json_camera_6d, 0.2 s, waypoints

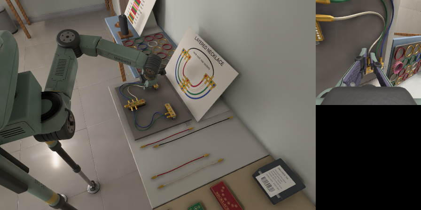R -59 -108 1070, -15 27 95, -35 -91 20, 7. Base. Camera 1593, -2 -64 -77
{"arm": {"position": [-0.059, -0.108, 1.070], "rotation": [-0.925, 0.302, -0.232, -0.350, -0.915, 0.203], "gripper": 0.007}, "base": [0.000, 0.000, 0.000]}

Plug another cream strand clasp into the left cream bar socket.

{"arm": {"position": [-0.055, -0.109, 1.071], "rotation": [-0.925, 0.302, -0.232, -0.350, -0.915, 0.203], "gripper": 0.000}, "base": [0.000, 0.000, 0.000]}
